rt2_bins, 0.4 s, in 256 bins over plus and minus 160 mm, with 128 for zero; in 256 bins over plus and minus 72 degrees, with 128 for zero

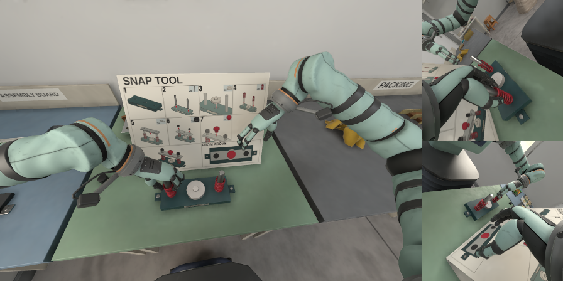R 463 -191 932, 0 0 -100, -24 97 0, 67, tips 12 -1 104, 18 79 106, 4 79 105. L 384 61 876, 0 -3 -100, 2 100 -3, 21, tips 12 -22 105, 18 -55 106, 3 -57 105. Base. Camera 221 -14 1243, 64 -13 -76, -15 -99 4

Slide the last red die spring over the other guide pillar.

0 128 128 128 128 128 128 42 128 128 128 128 128 128 128 128 128 128 128 128 128 128 128 140 128 136 128 128 120 128 128 121 128 128 128 128
